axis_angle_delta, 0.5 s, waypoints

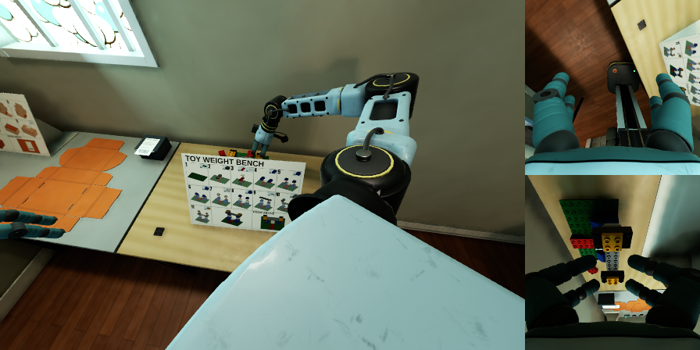R 441 -459 937, 28 17 -95, -48 88 2, 34, tips 19 -26 111, 19 25 110, -19 25 110, -19 -25 110. L 458 152 1182, 0 0 -100, 0 -100 0, 112, tips 19 66 131, 19 -66 131, -19 -66 131, -19 66 131. Base. Head -52 54. Camera 99 -59 1484, 36 -46 -81, -79 -62 0

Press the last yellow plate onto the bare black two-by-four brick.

right position: -7.7 -4.4 3.5; rotation: -0.52 0.85 0.12 11.8; gripper: 8.0; thumb: 0.0 -2.3 2.1; index: 0.0 2.3 2.1; middle: 0.0 2.4 2.1; ring: 0.0 -2.4 2.1
left position: 0.0 0.0 0.0
base: 0.0 0.0 0.0
head: 0.1 0.0
